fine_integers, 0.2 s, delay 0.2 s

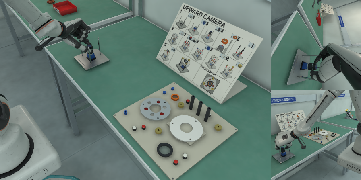R 587 356 79, 57 -30 -76, 51 86 5, 20, tips 21 37 176, 22 96 178, 9 62 99, -14 57 92, -30 56 83. Camera 101 -565 720, 48 56 -68, 76 -65 0
58731,35620,7896,6753,23519,-1738,2034,2110,3744,17642,2179,9571,17845,892,6245,9890,-1386,5674,9163,-3032,5566,8314

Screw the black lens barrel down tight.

58731,35669,7876,6730,23574,-1731,1575,2110,4044,17642,2134,9072,17746,887,6232,10504,-1387,5727,9315,-3031,5580,8475
